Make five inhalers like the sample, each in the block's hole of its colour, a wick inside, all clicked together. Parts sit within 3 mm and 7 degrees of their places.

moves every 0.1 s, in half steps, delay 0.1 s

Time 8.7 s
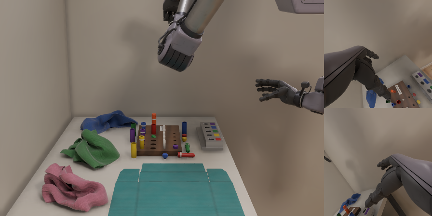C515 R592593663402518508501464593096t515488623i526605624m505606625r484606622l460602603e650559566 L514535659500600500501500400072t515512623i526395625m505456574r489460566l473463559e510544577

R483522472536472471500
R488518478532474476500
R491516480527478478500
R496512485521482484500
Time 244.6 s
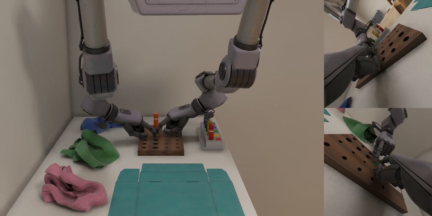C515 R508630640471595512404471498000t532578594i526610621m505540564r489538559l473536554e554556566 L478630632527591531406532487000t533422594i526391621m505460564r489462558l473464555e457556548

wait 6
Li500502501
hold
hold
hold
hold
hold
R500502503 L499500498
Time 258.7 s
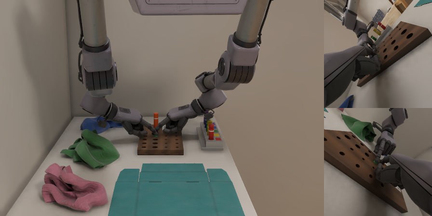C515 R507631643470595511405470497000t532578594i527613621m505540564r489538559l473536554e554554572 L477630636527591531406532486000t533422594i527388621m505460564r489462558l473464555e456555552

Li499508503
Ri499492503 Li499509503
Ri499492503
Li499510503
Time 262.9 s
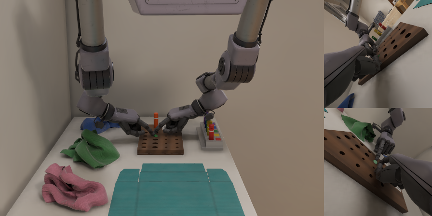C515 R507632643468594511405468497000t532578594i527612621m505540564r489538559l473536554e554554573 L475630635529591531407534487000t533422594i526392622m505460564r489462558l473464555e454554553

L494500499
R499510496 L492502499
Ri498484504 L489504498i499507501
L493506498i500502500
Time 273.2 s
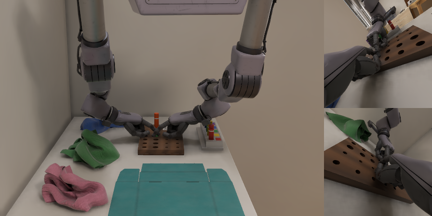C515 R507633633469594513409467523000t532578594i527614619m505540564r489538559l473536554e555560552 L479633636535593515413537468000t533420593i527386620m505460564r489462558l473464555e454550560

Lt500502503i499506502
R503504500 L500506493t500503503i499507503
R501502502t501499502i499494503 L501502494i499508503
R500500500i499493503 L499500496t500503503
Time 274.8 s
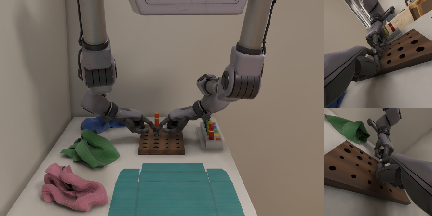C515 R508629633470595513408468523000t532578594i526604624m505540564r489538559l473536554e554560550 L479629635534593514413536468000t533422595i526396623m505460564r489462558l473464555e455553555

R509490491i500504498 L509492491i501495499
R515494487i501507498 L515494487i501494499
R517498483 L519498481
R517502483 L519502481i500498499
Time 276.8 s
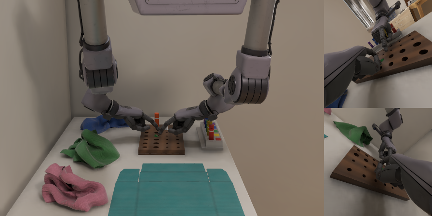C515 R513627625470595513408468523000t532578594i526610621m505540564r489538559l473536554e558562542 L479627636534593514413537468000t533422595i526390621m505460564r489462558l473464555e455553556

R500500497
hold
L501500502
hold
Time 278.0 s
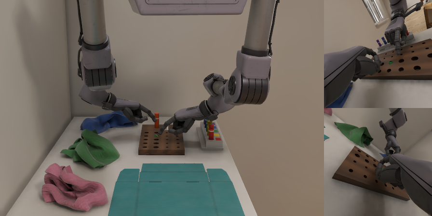C515 R513627625470595513408468523000t532578594i526610621m505540564r489538559l473536554e558562541 L478621640538592505422535448000t533422595i526390621m505460564r489462558l473464555e455553556

L493472520454456481500
L491474521454456481500
L491474521456456480500
L491474519457456482500
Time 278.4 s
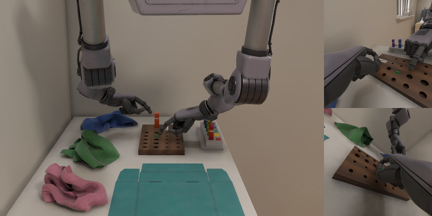C515 R513627625470595513408468523000t532578594i526610621m505540564r489538559l473536554e558562541 L476615643550586491444524421000t533422595i526390621m505460564r489462558l473464554e454553556

L493474518457456482500
L495476516457458482500
L493480518460460482500
L492484513468468486500
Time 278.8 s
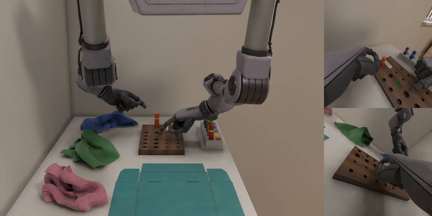C515 R513627625470595513408468523000t532578594i526610621m505540564r489538559l473536554e558562541 L475609647567573484477499403000t533422595i526390621m505460564r489462558l473464555e455553556

L495488511476476490500
L498494504485486496500
L500500503
hold
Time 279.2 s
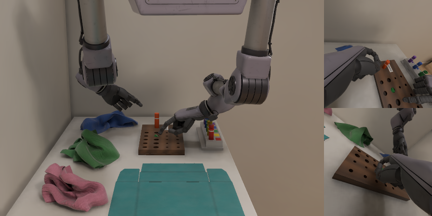C515 R513627625470595513408468523000t532578594i526610621m505540564r489538559l473536554e558562541 L475606649574565484494482402000t533422595i526390621m505460564r489462558l473464554e456553557

hold
hold
Lt500506508i500500501m500500501
Lt498526523i500502502m500500503r500500502
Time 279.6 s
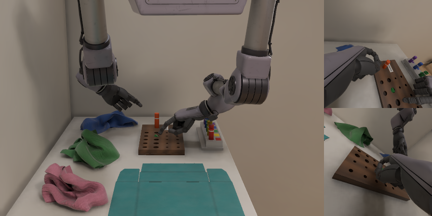C515 R513627625470595513408468523000t532578594i526610621m505540564r489538559l473536554e558562541 L475606649574565484495481402000t533422595i526390621m505460564r489462558l473464555e456552557

Lt490562531i499504503m500499506r500499504l500500502
Lt487569522i499505503m500497508r500499505l500499503
Lt486555506m500498507r500499504l500499504
Lt491529497m500498504r500498504l500499503
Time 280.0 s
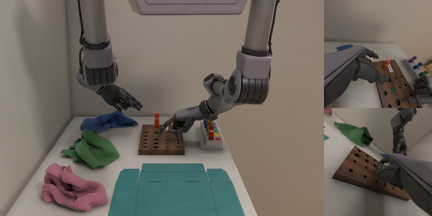C515 R513627625470595513408468523000t532578594i526610621m505540564r489538559l473536554e558562541 L475606649574565484495481402046t522487628i526394624m505458571r489462563l473463557e456552557

Lt495518495m500499502
hold
hold
Lt500502500 B504496500
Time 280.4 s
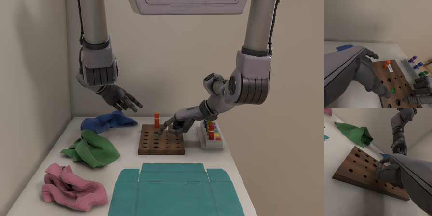C515 R513627625470595513408468523000t532578594i526610621m505540564r489538559l473536554e558562541 L475606649574565484495481402070t515511623i526395625m505456574r489460566l473463559e456552557

B514488500
B526479500
B533474500
B530477500
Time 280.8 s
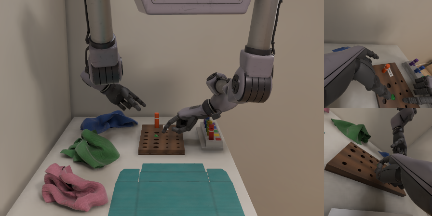C515 R517627632470595513408468523000t532578594i526610621m505540564r489538559l473536554e561562547 L479606657574565484495481402071t515512623i526395625m505456574r489460566l473463559e459553562

B518486500
hold
L497502492
hold
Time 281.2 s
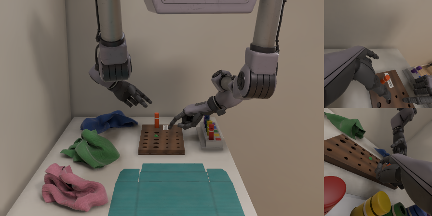C515 R521627640470595512408468523000t532578594i526610621m505540564r489538559l473536554e566562557 L483606665574565483495481402071t515512623i526395625m505456574r489460566l473463559e464552572

R501500502
hold
hold
hold
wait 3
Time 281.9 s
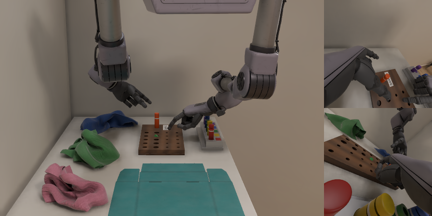C515 R521627640470595513408468523000t532578594i526610621m505540564r489538559l473536554e566562556 L483606664574565484495481402071t515512623i526395625m505456574r489460566l473463559e464553572

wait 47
R496498498500496500500 L502514499t500494501i500505501
R491496494498490501500 L506530498t499491501i499508501
R485496493498484501500 L509536499500500497500t499489501i499510501
R484498492497482500500 L509532499t500490500i499510500
R481500491496480501500 L509530499500500500500t500490500i499510500
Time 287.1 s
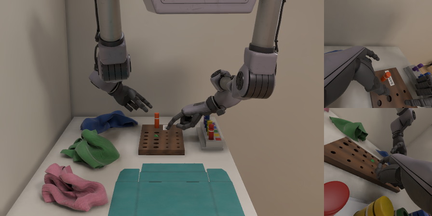C515 R519626639469595510407468518000t532578594i526610621m505540564r489538559l473536554e565561558 L484611664575564483494481402057t515503624i525404626m505456574r489460566l473463559e464552573

R483500490496480501500 L510528497t500489500i499510500
R483500490497480502500 L513526498t500489500i499510500
R481502491498480501500 L510524497t500489500i499510500
R481504491497480500500 L510520497t500490500i499510500
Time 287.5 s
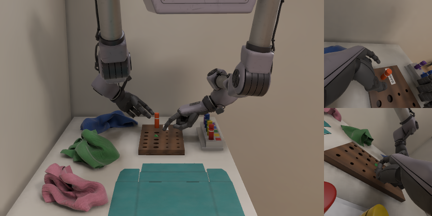C515 R516626637468595504406468507000t532578594i526610621m505540564r489538559l473536554e563561562 L486616664575564483494481402040t515491624i524416626m505456574r489460566l473463559e464551575

R481504491496480501500 L513520498t500492500i499511500
R487504492496484501500 L513516498t500493500i499506500
R491504494498488501500 L513516498t500498500i499505500
R495502496 L510514497t500497500
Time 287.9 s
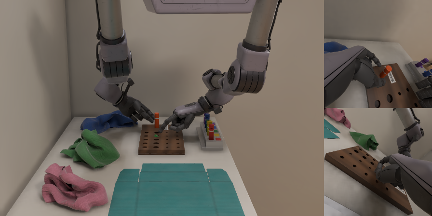C515 R512627635467594498406467494000t532578594i526610621m505540564r489538559l473536554e560560568 L488620663575564483494481402022t515479624i523429626m505456574r489460566l473463559e465550576

L510512497i499505499
L509512496t500493499i499508498m500500498r500500498l500500499
L509510499t500498500i500499500m500501500r500501500l500500501
L507506500m500500501r500500501l500500501
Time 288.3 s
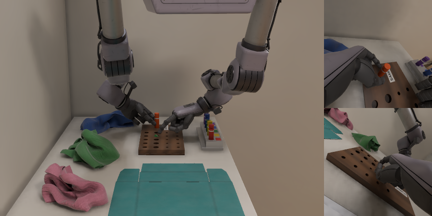C515 R512627634467594496406467491000t532578594i526610621m505540564r489538559l473536554e560559568 L491623662575564483494481402013t515475624i522436625m505456574r489460566l473463559e466550577

L504504499m500500501r500500501
Lt500501500i500499500
L502502499
Lt500497500i500502500
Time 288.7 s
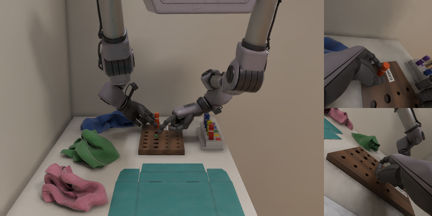C515 R511627634467594496406467491000t532578594i526610621m505540564r489538559l473536554e560559568 L492624662575564483494481402015t515474624i522432626m505457574r489460566l473463560e466549577

Lt500495500i499505500
Lt500495500
Lt500495500i499505500
Lt500496500i499505500
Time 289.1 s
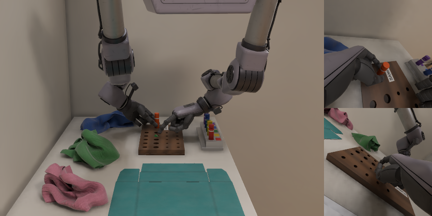C515 R512627634467594496406467491000t532578594i526610621m505540564r489538559l473536554e560559568 L492624662575564483494481402008t515470624i522437626m505457574r489460566l473463560e466549577

Lt500496500i499505500
Lt501498499i500503499
Lt501493498i500506497m500500498r500500498l500500498
Lt501489497i499510496m500500497r500500497l500500497
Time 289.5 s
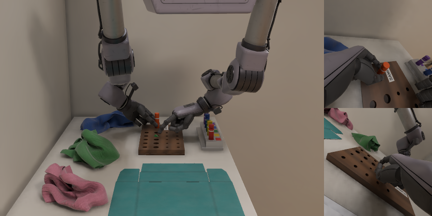C515 R512627634467594496406467491000t532578594i526610621m505540564r489538559l473536554e560559568 L492624662575564483494481402005t515468625i522440626m505457574r489460566l473463560e466549577

Lt501489496i499511496m500500497r500500497
Lt502489496m500500497r500500497l500500497
Lt502489497m500500497r500500497
Lm500500497r500500497l500500498
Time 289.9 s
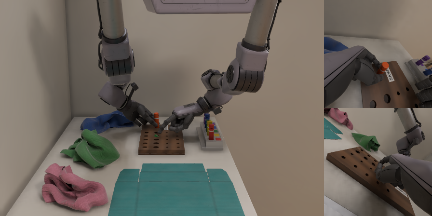C515 R512627634467594496406467491000t532578594i526610621m505540564r489538559l473536554e560559568 L492624662575564483494481402003t514467624i522440625m505457570r489460562l473463556e466549577

Lm500500497r500500497l500500498
hold
Lm500500497r500499497l500499498
hold
L498500501t503489497m500500497l500499498
Lm500499498r500499499
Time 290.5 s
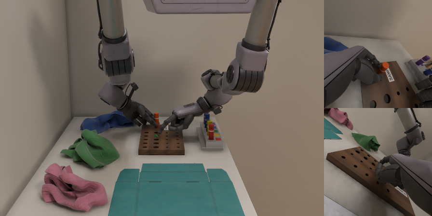C515 R512627634467594496406467491000t532578594i526610621m505540564r489538559l473536554e560559568 L492624662575564483494481402003t514467624i522440625m505456565r488459557l473462553e466549577

hold
Lm500499499r500498499l500499499
hold
hold
L499494498
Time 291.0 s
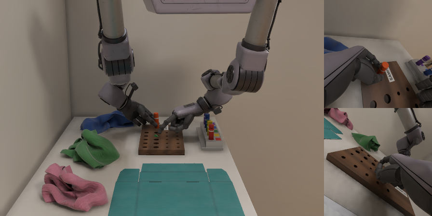C515 R512627634467594496406467491000t532578594i526610621m505540564r489538559l473536554e560559568 L492624662575564483494481402004t515467624i522440625m505455563r488457556l472461551e466549578

L497488500
L500484500
L500480500
L500480500
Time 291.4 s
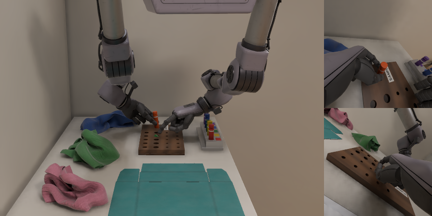C515 R511627634467594496406467491000t532578594i526610621m505540564r489538559l473536554e560559568 L491622662575564483494481402004t515467624i522440625m505455563r488457556l472461551e467550576

L499480496
L500486480501500502500
L500490463502500503500
L502498444504500505500
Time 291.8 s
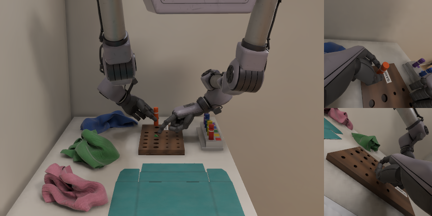C515 R511627634467594496406467491000t532578594i526610621m505540564r489538559l473536554e560559568 L491618661574565484495482402004t515467624i522440625m505455563r488457556l472461551e468552572

L501500437504500505500
L501502437504500505500
L501502440504500505500
L500504453
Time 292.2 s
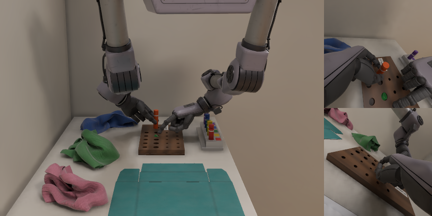C515 R512627634467594496406467491000t532578594i526610621m505540564r489538559l473536554e560559568 L491618649572568486496484401004t515467624i522440625m505455563r488457556l472461551e472558557

L501504464501502502500
L500502483
hold
L500500500500500500500
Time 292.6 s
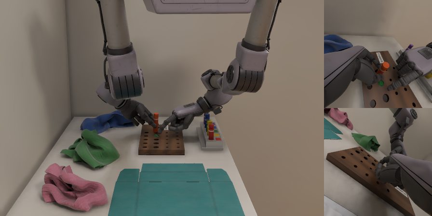C515 R512627634467594496406467491000t532578594i526610621m505540564r489538559l473536554e560559568 L491619641571570486495485401004t515467624i522440625m505455563r488457556l472461551e474560549

hold
L500500500
hold
R498502501
R495506504 L500502500498500497500
R491512509 L500506500495500494500
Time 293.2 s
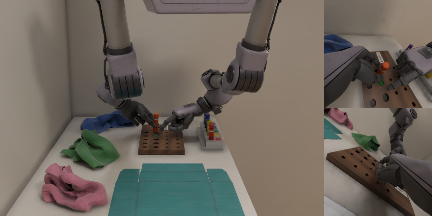C515 R511628634467594496406467491000t532578594i526610621m505540564r489538559l473536554e560559569 L491619641571570486495485401004t515467624i522440625m505455563r488457556l472461551e474560549

R490514510 L500506500
R490512510 L500506497
R494510505
R495506504 L500504497
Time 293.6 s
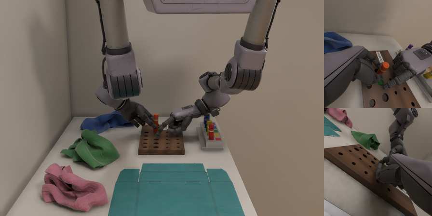C515 R510630636467594496406467491000t532578594i526610621m505540564r489538559l473536554e559558572 L492620641573567485495483402004t515467624i522440625m505455563r488457556l472461551e473560550

R497504502
hold
hold
hold
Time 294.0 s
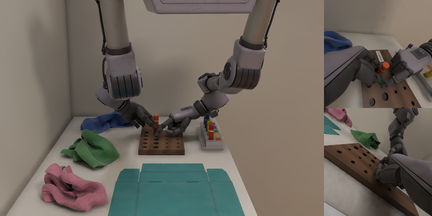C515 R509631636467594496406467491000t532578594i526610621m505540564r489538559l473536554e558558573 L492620641572567485495483402004t515467624i522440625m505455563r488457556l472461551e473560550

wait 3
L500502500
R501502502 L500504500
hold
L500502500
hold
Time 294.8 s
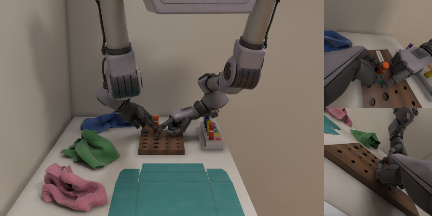C515 R509631636467594496406467491000t532578594i526610621m505540564r489538559l473536554e559558573 L492621641572567485495483402004t515467624i522440625m505455563r488457556l472461551e473560550

hold
hold
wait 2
R498502501 L500500497
hold
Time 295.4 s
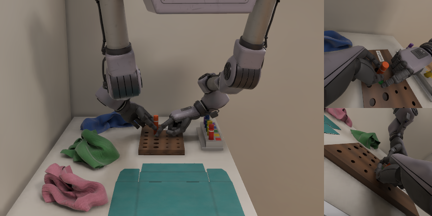C515 R509631636467594496406467491000t532578594i526610621m505540564r489538559l473536554e559558573 L492621641572567485495483402004t515467624i522440625m505455563r488457556l472461551e473560550

R498502504 L502500496
L500500497
L500500497
R500500500499500498500
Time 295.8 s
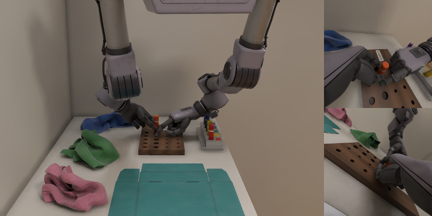C515 R509632637467594496406467491000t532578594i527611621m505540564r489538559l473536554e558558574 L492621640572567485495483402004t515467624i522440625m505455563r488457556l472461551e473560549

Ri500499501
hold
hold
hold
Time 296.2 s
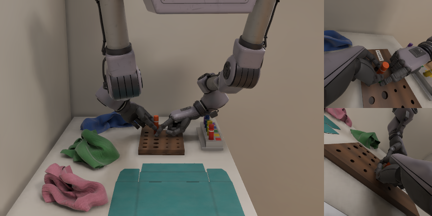C515 R509632637467594496406467491000t532578594i527611621m505540564r489538559l473536554e558558574 L492621640572567485495483402004t515467624i522440625m505455563r488457556l472461551e473560549

hold
hold
L500500497
R500500503
hold
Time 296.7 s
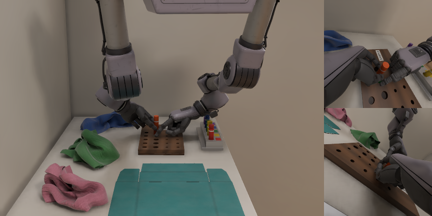C515 R509632637467594496406467491000t532578594i527611621m505540564r489538559l473536554e558558574 L492621640572567485495483402004t515467624i522440625m505455563r488457556l472461551e473560549

hold
R500500500
R500500500500500500500
hold
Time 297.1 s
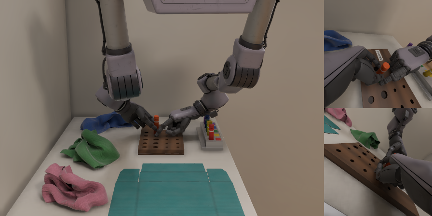C515 R509632637467594496406467491000t532578594i527611621m505540564r489538559l473536554e558558575 L492621640572567485495483402004t514467624i522440625m505455563r488457556l472461551e473560549

hold
hold
L500502497
hold
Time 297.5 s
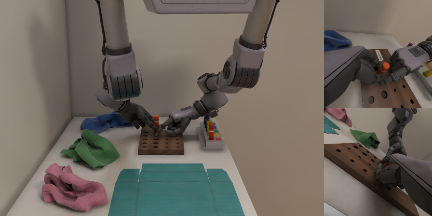C515 R509632637467594495406467490000t532578594i527611621m505540564r489538559l473536554e558558575 L492621640572567485495483402004t515467624i522440625m505455563r488457556l472461551e473560549

Ri500498500
L500502497
Ri500498500
hold
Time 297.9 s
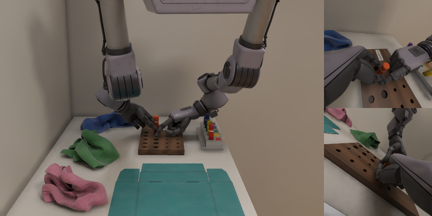C515 R509632637467594495406467490000t532578594i526610621m505540564r489538559l473536554e558558575 L492621640573567485495484401004t515467624i522440625m505455563r488457556l472461551e473560548

Ri500498501
Ri500497501
hold
Ri500498501
Ri500498501
hold
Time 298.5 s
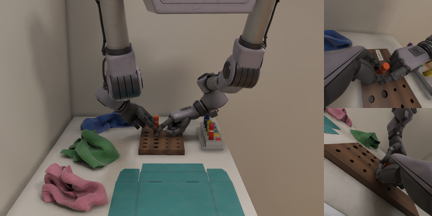C515 R509632637467594495406467490000t532578594i526610621m505540564r489538559l473536554e558558575 L492621640573567485495484401004t515467624i522440625m505455563r488457556l472461551e473560548

Ri500498501
hold
R500500500i500499500 L500500497
L500498497
R500498500
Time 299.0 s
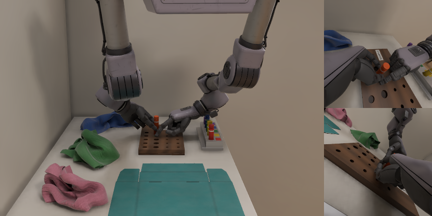C515 R509631637467594495406467490000t532578594i526610621m505540564r489538559l473536554e558558575 L492621639572567485495484401004t514467624i522440625m505455563r488457556l472461551e473560548

L500498500
R500498500i500498501
hold
R500498500i500499501 L500498500
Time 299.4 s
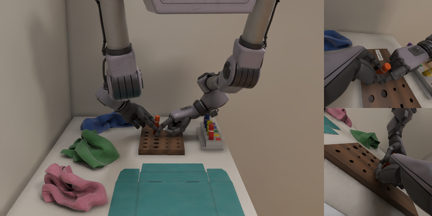C515 R509631637467594495406467490000t532578594i526609621m505540564r489538559l473536554e558558575 L492620639572567485495483402004t514467624i522440625m505455563r488457556l472461551e474560548

hold
Ri500501500
hold
hold
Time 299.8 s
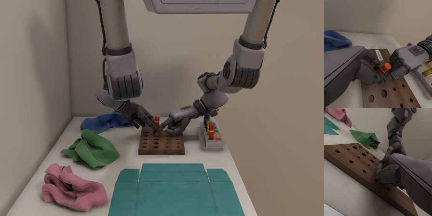C515 R509631637467594495406467491000t532578594i526609622m505540564r489538559l473536554e558558574 L492620639572567485495483402004t514467624i522440625m505455563r488457556l472461551e474560548

hold
hold
Lt504489497l500499500
hold
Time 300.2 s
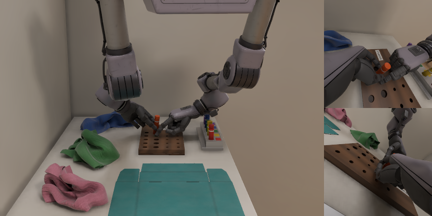C515 R509631637467594495406467491000t532578594i526609622m505540564r489538559l473536554e558558574 L492620639572567485495483402004t514467624i522440625m505455563r488457556l472461551e474560548

hold
hold
Ri500501499
hold
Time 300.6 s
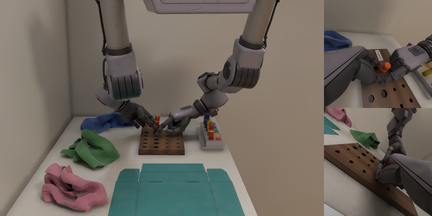C515 R509631637467594495406467491000t532578594i526609622m505540564r489538559l473536554e558558574 L492620639572567485495483402004t515467624i522440625m505455563r488457556l472460551e474560548

hold
hold
hold
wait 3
R500498500 L500498500
